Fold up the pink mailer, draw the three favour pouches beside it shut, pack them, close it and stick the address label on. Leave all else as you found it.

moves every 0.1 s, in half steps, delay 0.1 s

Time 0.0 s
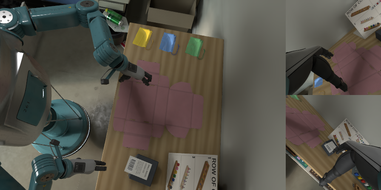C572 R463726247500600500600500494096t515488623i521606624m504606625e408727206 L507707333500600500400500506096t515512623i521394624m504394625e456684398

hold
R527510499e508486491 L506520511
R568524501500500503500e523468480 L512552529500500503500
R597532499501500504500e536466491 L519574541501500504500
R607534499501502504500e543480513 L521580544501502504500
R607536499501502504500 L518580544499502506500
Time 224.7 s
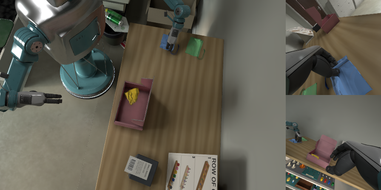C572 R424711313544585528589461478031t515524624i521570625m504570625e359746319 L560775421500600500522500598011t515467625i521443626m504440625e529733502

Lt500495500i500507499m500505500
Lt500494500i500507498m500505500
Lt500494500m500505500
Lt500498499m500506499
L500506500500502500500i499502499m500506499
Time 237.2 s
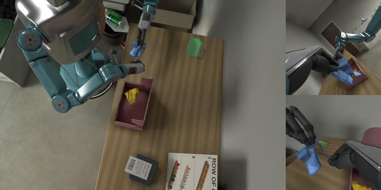C572 R510734369511575565599499484000t513545624i521546624m504546625e426742318 L513718387491582443512558581000t513458625i522450626m506448626e534732492

R477462463460498508500
R481462469460500508500
R481462472460500508500
R480462470460500508500
R479466466462500506500
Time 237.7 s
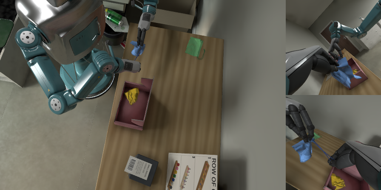C572 R504725358506594534599500485000t513545624i521546624m504546625e429725312 L513718387491582443512557581000t513458625i522450626m506448626e534732492

R477476457472500506500
R476486448484500502500
R478494451493500500500
R482498461
R486500468 Lm499515491
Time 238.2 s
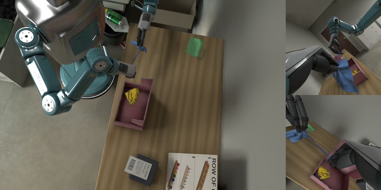C572 R499720347503599517599499484000t513545623i521546624m504546625e426717308 L513718387491582443512558581000t512458624i522450626m506447627e534733492

R489500473
R493500480 Li496525487
hold
hold
hold
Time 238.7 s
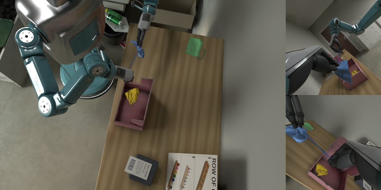C572 R497720342503599517599500485000t513545623i521546624m504546625e422717306 L513718387491582443512558581000t511455623i522451625m509444628e534733492

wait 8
L508500514
L511500524
L510500520
L506498511t509468482
hold
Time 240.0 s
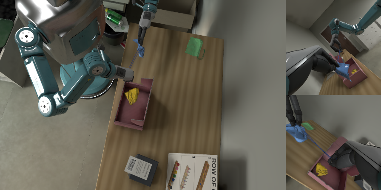C572 R497720343503599517599500485000t513546623i521547624m504546625e422717306 L514718390491582443512558581000t509453623i522453625m510442629e533732496

hold
Lt511472484m495522489
Lt511477487i498511493
Lt511479488
L500500500i499510494
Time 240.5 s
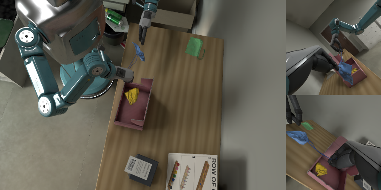C572 R497720342503599517599500484000t513546623i521546624m504546625e422717306 L514717390491582443512558581000t507444619i520463620m504442629e533731497

hold
Lt509508505i501488505m501510496
hold
Lt510498500i500496501m502512494
Lt508498499i500499500m501510494
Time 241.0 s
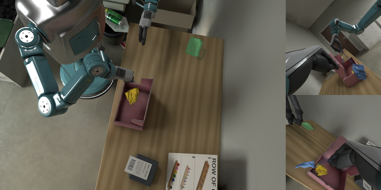C572 R497720342503599517599500484000t513546623i521546624m504546625e422717306 L514717390491582443512557581000t508448621i520457623m503443629e533731497

L501500502t507498500m501510495
L507500512t507499499i501499501m500509495
L510500520t507505502i502495503m500507497
L508500517t507506502i502494503m500506497
hold
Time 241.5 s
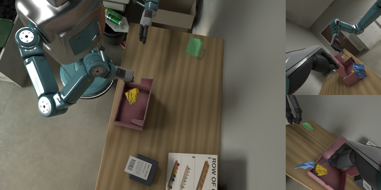C572 R497720342503599517599500484000t513546623i521546624m504546625e422717306 L515717393491582443512557581000t510449621i521457623m503444628e532730500

Lt505506502i501495502m501504498
hold
Lt504505501
Li502496501m500504498
Lt504504501
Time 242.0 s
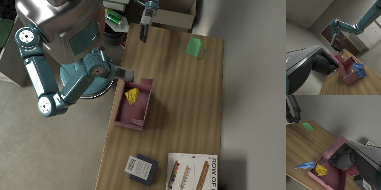C572 R497720342503599517599500484000t513546623i521546624m504546625e422717306 L516717394491582443512558581000t511451621i521455624m503445628e531730501

Lt503503501m500504498
hold
Lm501504498
hold
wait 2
R503480520503506500500 L514508505502496499500t502505501i502495502m500501498
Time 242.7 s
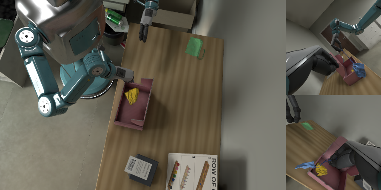C572 R497720342503599517599500484000t513546623i521546624m504546625e422717306 L516717393491582443512557581000t512452620i523454624m503446627e531730501

R508458540504512499500 L526514511504492499500t502516502i503486504m500491500
R509448551506514498500 L534518515504488499500t502527503i502476504m499485501
R509450548506514498500e534456515 L534518515503488500500t501526502i500477501m500484500
R514452547508516497500e527442512 L534518512503488500500i499484500m501486499
R521454547506518495500e527440515 L534518512504488499500t501507500i499492498
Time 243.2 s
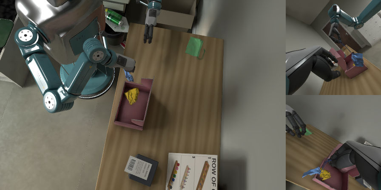C572 R499710352506598521597499474000t513546623i521546624m504546625e429710309 L523721396496583445506555583033t514478623i525430627m503431627e529728506

R528462544506518495500 L534518512504488499500i498497499
R534470535508516497500 L533516513504488499500i498499499
R537478529506514498500 L533518513504490499500
R541482524506514498500 L533518513504490499500t500500501
R544486524505516496500e527472525 L535518513504488499500i499500500
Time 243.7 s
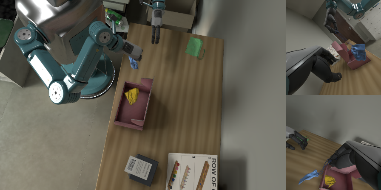C572 R507701362512596525592499460000t513546623i521546624m504546625e438699315 L532726400501585448498552585043t514482623i522425626m504424626e526725511

R543486523505516496500e520464523 L531516511503488500500t501499501i499500499m500500499
R543486523505514496500e514458522 L520508507
R543486523506514495500e513456523 L507502502502498499500
R543488523506514495500
R544488522506514498500
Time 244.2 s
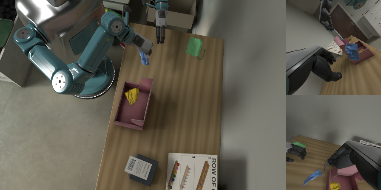C572 R519698369518594528585499448000t513546623i521546624m504546625e443689322 L537729402505586450492550586042t515482624i521425625m504424625e525722514

R544486522506516498500
R540486522505514496500
R525492513
R509498506502504499500 L500500500
R502500499
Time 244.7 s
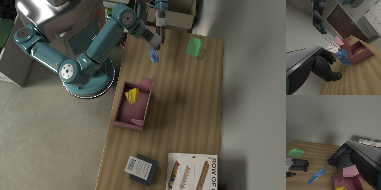C572 R528695374522593529580500439000t513546623i521546624m504546625e450686330 L537729402505587450492550586042t515482624i521425625m504424625e525722514

hold
hold
hold
hold
hold
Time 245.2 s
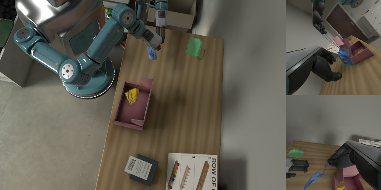C572 R528695373523593530579500439000t513546623i521546624m504546625e450686331 L537729402505587450492550586042t515482624i521425625m504424625e525722514

hold
hold
hold
hold
hold
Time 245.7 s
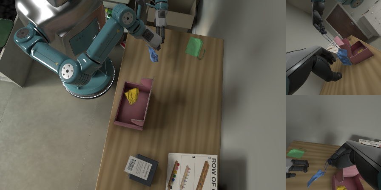C572 R528695373523593530579500439000t513546623i521546624m504546625e450686331 L537729402505587450492550586042t515482624i521425625m504424625e525722514

hold
hold
hold
hold
hold
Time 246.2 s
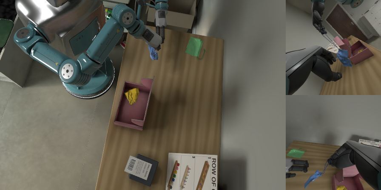C572 R528695373523593530579500439000t513546623i521546624m504546625e450686331 L537729402505587450492550586042t515482624i521425625m504424625e525722514

hold
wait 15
Rt507532482
hold
L498496501500504497500
L493488500502514489500
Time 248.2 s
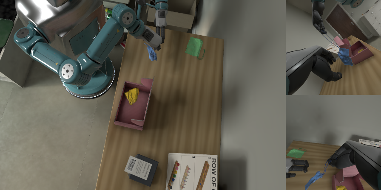C572 R528695373523593530579500439000t513546623i521546624m504546625e450686331 L537729402505587450493550586042t515482624i521425625m504424625e525722514

L488480501504522479500
L486476501503526475500
L485476504503528475500
L485478504505528476500
L486478501506528475500
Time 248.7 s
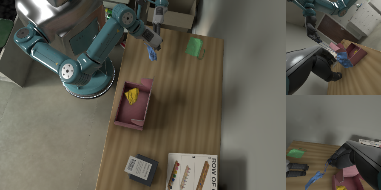C572 R528695373523593530579500439000t513546623i521546624m504546625e450686331 L534723403511587451520546586042t515482624i521425625m504424625e527723511

L486478501506526475500
L484478499503526475500
L484482499503526475500
L482486496505528476500
L481488495505528476500
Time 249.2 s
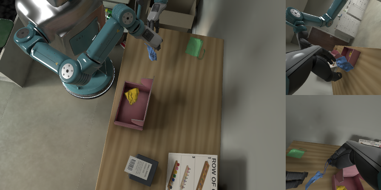C572 R528695373523593530579500439000t513546623i521546624m504546625e450686331 L530718402519585451550534580042t515482624i521425625m504424625e532724504

L478490491505526476500
L477494487503526475500
L475500484503526475500
L474504482505526476500
L474508479506526475500
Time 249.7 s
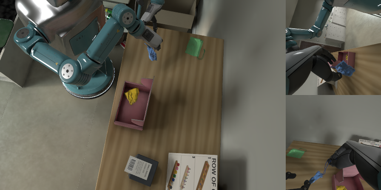C572 R528695373523593530579500439000t513546623i521546624m504546625e450686331 L525716399526582449573517566042t515482624i521425625m504424625e537724493

L475512474506528475500
L481522469504524479500
L495536466502516486500
L507544467500508493500
L513542470
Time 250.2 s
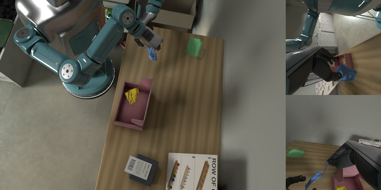C572 R528695373523593530579500439000t513546623i521546624m504546625e450686331 L521722392530579447587501550042t515482624i521425625m504424625e540726481

L515538473
L515536476
L511530482
L504516489
hold
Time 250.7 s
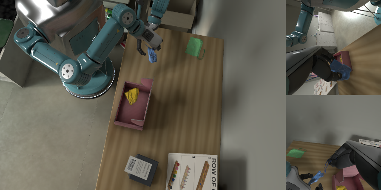C572 R528695373523593530579500439000t513546623i521546624m504546625e450686331 L524731385530579446587501550042t515482624i521425625m504424625e538731479

L500500500
Lt500496500i500503500m500504500
Lt500495500i500504500m500505500
Lt500495500m500505500
Lt500496500i500504500m500505500
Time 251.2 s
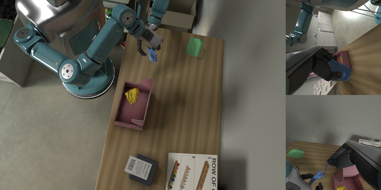C572 R528695373523593530579500439000t513546623i521546624m504546625e450686331 L524732385530579446587501550035t515478624i521428625m504428625e538732479

Lt500496500i500504500m500505500
Lt500496500m500505500
Lt500496500i500504500m500505500
Lt500495500m500505500
Lt500495500i500504500m500505500
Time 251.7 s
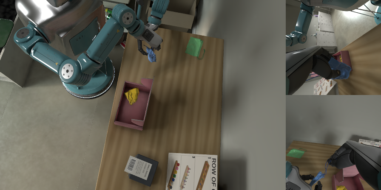C572 R528695373523593530579500439000t513546623i521546624m504546625e450686331 L524732385530579446587501550023t515472625i521433625m504436625e538732479

Lt500495500i500504500m500505500
Lt500495500i500504500m500505500
Lt500495500i500504500m500505500
Lt500495500i500504500m500505500
Lt500495500i500504500m500505500
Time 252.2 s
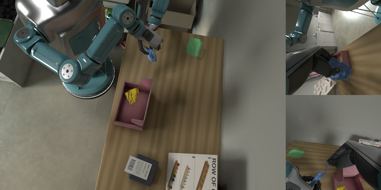C572 R528695373523593530579500439000t513546623i521546624m504546625e450686331 L524732385530579446587501550008t516465625i521439625m504444625e538732479

Lt499495500i500504500m500505500
Lt499495500i500504500m500505500
Lt500494500i500504500m500505500
Lt500494499i500505500m500505499
Lt500493499i500505500
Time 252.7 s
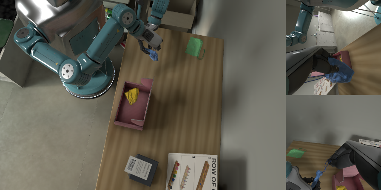C572 R528695373523593530579500439000t513546623i521546624m504546625e450686331 L524732385530579446587501550000t515460625i521444626m504449627e538732479

Lt500498499i500506500m500504499
Li500507499
Lt500493497i499506498m501503498
Lt501478492i498513494m501507496
Lt503464484i497520490m501511493
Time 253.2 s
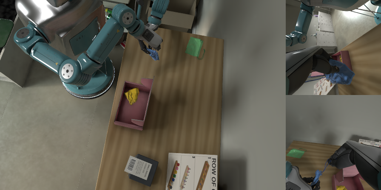C572 R528695373523593530579500439000t513546623i521546624m504546625e450686331 L524732385530579446587501550000t515462626i522449626m504452626e538732479

Lt505458479i497523487m501513492
hold
hold
Lm501512493
hold
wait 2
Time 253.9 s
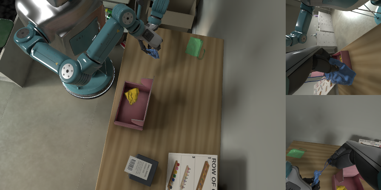C572 R528695373523593530579500439000t513546623i521546624m504546625e450686331 L524732385530579446587501550000t516459625i522446626m504454625e538732479

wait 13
R483500481492486503500
R465498461483474508500
R456498453479468509500 L499500498502500499500
R456498456477466510500
R456500456478466511500
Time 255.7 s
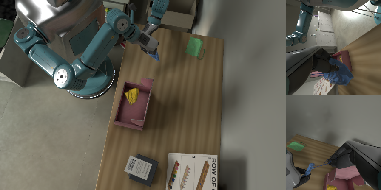C572 R521695366514597522589497454000t513546623i521546624m504546625e446686325 L524732385531579447587500550000t516459625i522446626m504454625e538732478

R458500454480468510500
R462500461483472508500
R470500467485478507500
R474498472486480505500
R476498475489482506500e479494486
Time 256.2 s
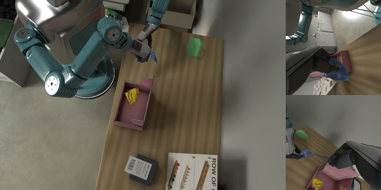C572 R511695355503600507598498478000t513546623i521546624m504546625e438687318 L524731385531579447587500550000t516459625i522446626m504454625e538732478

R484498482494490505500
R494496492497496502500
hold
hold
hold
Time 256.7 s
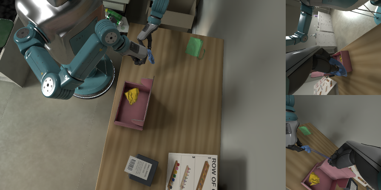C572 R508695352500600503599500485000t513546623i521547624m504546625e435686316 L524731385531579447587500550000t516459625i522446626m504454625e538731478

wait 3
R498492494
R496488491
R495484486
R495484486
hold
hold
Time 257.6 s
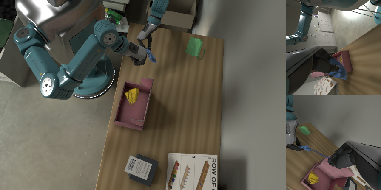C572 R507693350500600503599500486000t513546623i521547625m504546625e435685316 L524731385531579446587500549000t516458625i522446626m504453625e538731478

hold
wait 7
R494484489
R492478483
R493480485
hold
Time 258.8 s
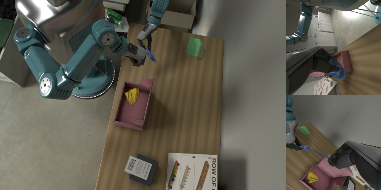C572 R506691349500600503599501486000t513546623i522548625m504546625e434684315 L524731385531578446587500549000t516458625i522446626m504452626e538731478

hold
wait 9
R496484488
R494478482
R493480485
hold
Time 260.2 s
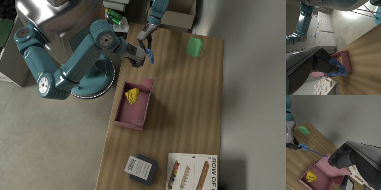C572 R505688346500600503599500485000t513546623i521546624m504546625e433683315 L524731385531579447587500550000t516458625i522446626m504454625e538731478

hold
hold
R500500500t502496501i500504501m500504500
hold
Rt503502499i499499499m501502499
